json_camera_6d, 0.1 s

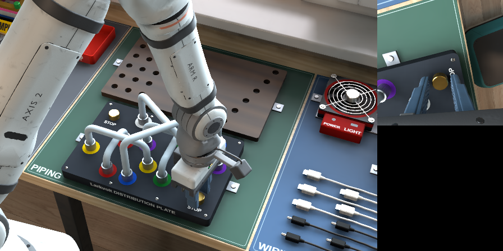R 19 130 1103, 1 67 74, -53 63 -56, 30. Camera 939, -1 -67 -74
{"arm": {"position": [0.019, 0.130, 1.103], "rotation": [0.845, 0.393, -0.363, -0.535, 0.631, -0.562], "gripper": 0.030}}

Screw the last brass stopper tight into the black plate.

{"arm": {"position": [0.019, 0.130, 1.102], "rotation": [0.994, 0.077, -0.079, -0.110, 0.739, -0.664], "gripper": 0.030}}
